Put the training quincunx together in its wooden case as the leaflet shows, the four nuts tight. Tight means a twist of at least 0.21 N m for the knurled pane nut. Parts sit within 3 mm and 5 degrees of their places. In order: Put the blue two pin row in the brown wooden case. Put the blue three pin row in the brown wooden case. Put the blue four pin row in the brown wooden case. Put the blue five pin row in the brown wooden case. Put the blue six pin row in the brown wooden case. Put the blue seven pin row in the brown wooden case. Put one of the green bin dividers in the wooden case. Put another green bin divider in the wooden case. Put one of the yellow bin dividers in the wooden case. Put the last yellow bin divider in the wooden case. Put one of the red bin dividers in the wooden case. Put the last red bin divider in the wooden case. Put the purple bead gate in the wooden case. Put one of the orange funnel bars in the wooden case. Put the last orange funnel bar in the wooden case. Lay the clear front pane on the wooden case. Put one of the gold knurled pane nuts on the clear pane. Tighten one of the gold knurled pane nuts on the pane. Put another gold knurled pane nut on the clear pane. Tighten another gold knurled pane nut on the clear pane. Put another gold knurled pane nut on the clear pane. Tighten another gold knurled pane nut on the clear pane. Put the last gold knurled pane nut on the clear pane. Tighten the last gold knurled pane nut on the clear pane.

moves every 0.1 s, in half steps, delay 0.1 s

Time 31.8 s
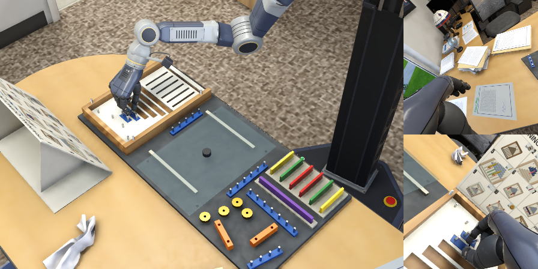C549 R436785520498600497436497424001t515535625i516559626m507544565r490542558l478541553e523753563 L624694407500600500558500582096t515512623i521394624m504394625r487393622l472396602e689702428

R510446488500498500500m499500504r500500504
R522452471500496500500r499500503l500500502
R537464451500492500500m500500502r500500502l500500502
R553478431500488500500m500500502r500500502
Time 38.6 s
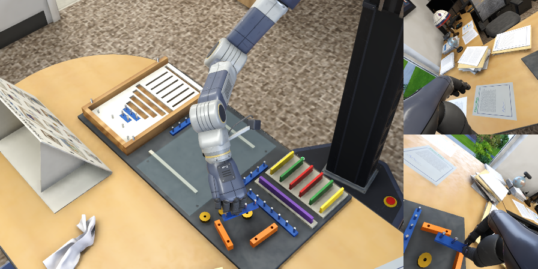C549 R507768422502600491531491405000t515538625i517554626m506544565r490541558l478541553e507741524 L624694407500600500558500582096t515512623i521394624m504394625r487393622l472396602e689702428

R431500604500534500500
R431500604501536499500
R432500606501536499500
R432500606501538499500
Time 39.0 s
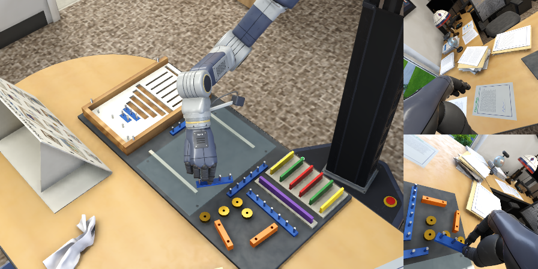C549 R492768445500600490506490401000t515538625i517554626m506544565r490541558l478541553e513750542 L624694407500600500558500582096t515512623i521394624m504394625r487393622l472396602e689702428

R431500604503538500500
R430502606503538500500
R430502606503540500500e535514533
R431500604500540500500e528510529
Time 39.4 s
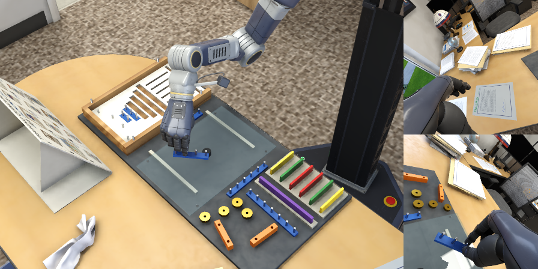C549 R477768469498600491477491403000t515538625i517554626m506544565r490541558l478541553e524755552 L624694407500600500558500582096t515512623i521394624m504394625r487393622l472396602e689702428

R431500604500536500500t502509497r500501499e524506522
R431500604503534500500e517502517
R434502602503534500500e508500517
R441504592500530500500
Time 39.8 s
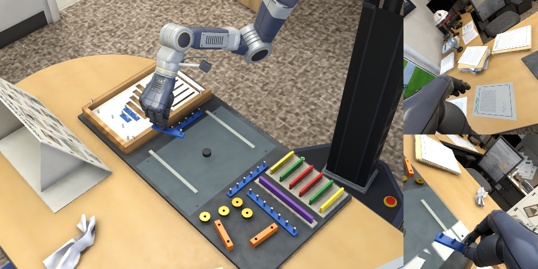C549 R463768489496600492453491412000t515538625i517554626m506544565r490542557l478541553e529757557 L624694407500600500558500582096t515512623i521394624m504394625r487393622l472396602e689702428

R449508579500528500500
R462514558501524501500
R475520540501520501500
R487520524500514500500
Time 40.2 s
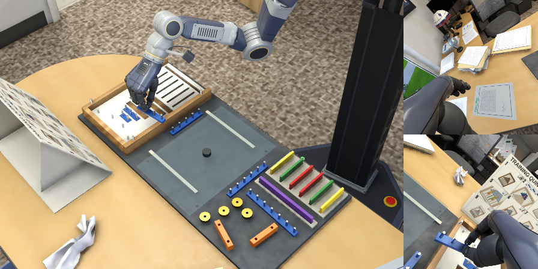C549 R449770509494600493433491427000t515538625i517554626m506544565r490542557l478541553e531757559 L624694407500600500558500582096t515512623i521394624m504394625r487393622l472396602e689702428

R494516511500510500500
R498510504
R501506501
hold
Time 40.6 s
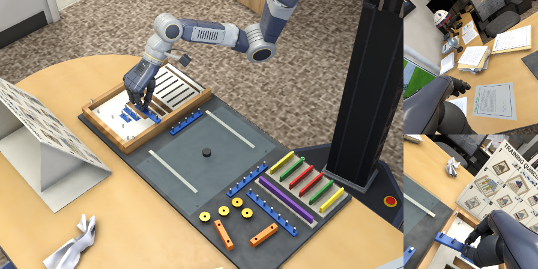C549 R447774512494600494427491432000t515538625i517554626m506544565r490542557l478541553e533758559 L624694407500600500558500582096t515512623i521394624m504394625r487393622l472396602e689702428

hold
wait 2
R501500501500502500500
hold
R501498499t503509498
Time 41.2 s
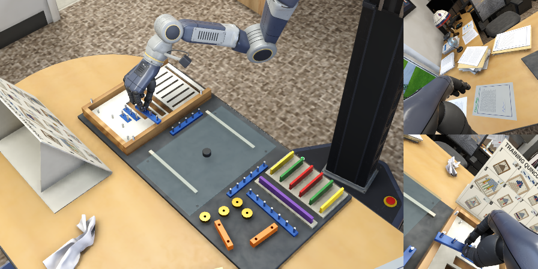C549 R447774512494600494427491433000t515538625i517554626m506544565r490542557l478541553e533758559 L624694407500600500558500582096t515512623i521394624m504394625r487393622l472396602e689702428

hold
hold
hold
R498500507497500503500
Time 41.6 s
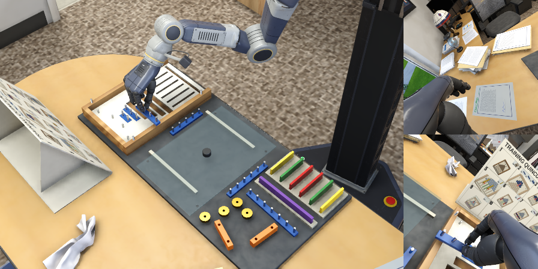C549 R447774512494600494426491433000t516538625i517554626m506544565r490542557l478541553e533758558 L624694407500600500558500582096t515512623i521394624m504394625r487393622l472396602e689702428

R495500515496500507500
R489500527494502511500
R485500536491504517500
R480500546487504524500
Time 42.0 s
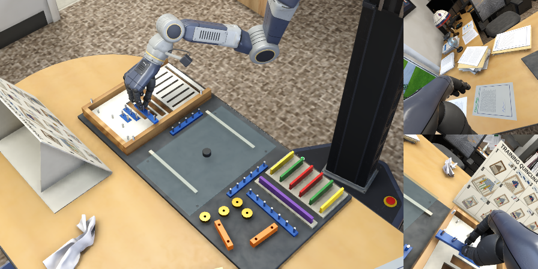C549 R446774515489599491427486434000t516538625i517554626m506544565r490542557l478541553e536759558 L624694407500600500558500582096t515512623i521394624m504394625r487393622l472396602e689702428

R476502550485506528500
R479504545487506524500
R484508535488504520500
R489518527493502513500
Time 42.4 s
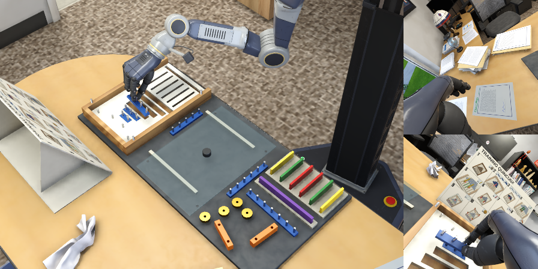C549 R441775523472595483428468438000t516538625i517554626m506544565r490542557l478541553e544761556 L624694407500600500558500582096t515512623i521394624m504394625r487393622l472396602e689702428

R494528517497502506500
R497526508
R500522503
R501514501
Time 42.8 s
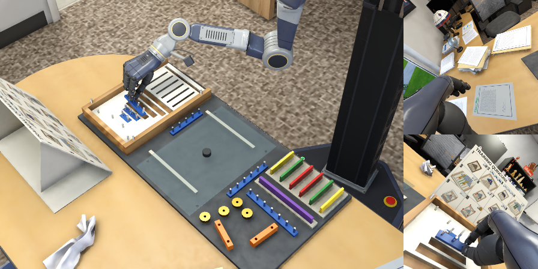C549 R438780528464591480430460441000t516538625i517554626m506544565r490542557l478541553e547762554 L624694407500600500558500582096t515512623i521394624m504394625r487393622l472396602e689702428

R501508501
R501506501
R501504501
R503502503500496500500t501509497
